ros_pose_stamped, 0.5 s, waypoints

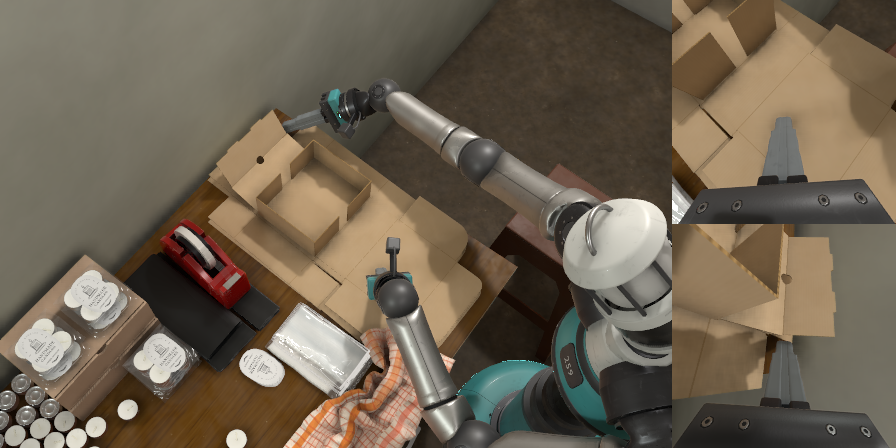R 469 -650 24, 87 -9 -48, 39 -45 80, 0. L 323 -286 20, -2 -56 -83, -100 3 0, 0. Camera 505 283 1431, -7 -44 -90, -99 13 1
right_pose: {position: {x: 0.4691, y: -0.6502, z: 0.0239}, orientation: {x: 0.744, y: 0.429, z: 0.413, w: 0.302}}
right_gripper: {position: 0.0000}
left_pose: {position: {x: 0.3234, y: -0.2855, z: 0.0200}, orientation: {x: 0.666, y: -0.687, z: 0.204, w: 0.209}}
left_gripper: {position: 0.0000}

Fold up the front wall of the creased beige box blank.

right_pose: {position: {x: 0.4867, y: -0.6389, z: 0.0234}, orientation: {x: 0.745, y: 0.430, z: 0.412, w: 0.301}}
left_pose: {position: {x: 0.3234, y: -0.2839, z: 0.0082}, orientation: {x: 0.669, y: -0.687, z: 0.195, w: 0.204}}
